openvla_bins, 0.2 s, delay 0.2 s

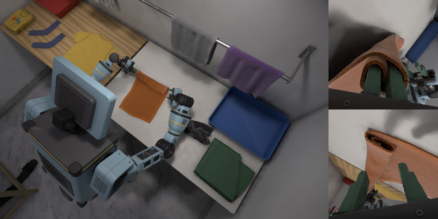R 34 -109 1291, -46 -29 84, -13 96 26, 46. L -184 -259 1380, 80 50 33, 53 -34 -78, 8. Base. Camera 1267, -5 -35 -94

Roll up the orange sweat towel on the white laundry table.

123 124 125 109 126 143 138 128 128 128 128 128 128 22 128 128 128
